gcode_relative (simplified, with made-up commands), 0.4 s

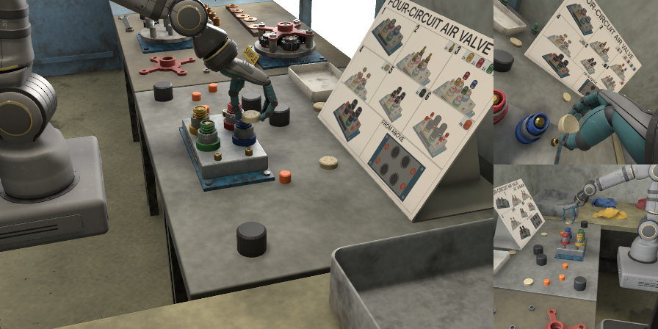R 466 -79 116, 0 0 -100, 95 -31 0, 30, tips 12 14 105, 20 56 105, 6 57 105. Base. Camera 201 -1030 562, 22 84 -49, 96 -27 -2

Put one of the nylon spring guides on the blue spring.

G91 G1 X-3.7 Y25.6 Z-4.4 A-0.3 B-0.1 C-1.3 S15.4
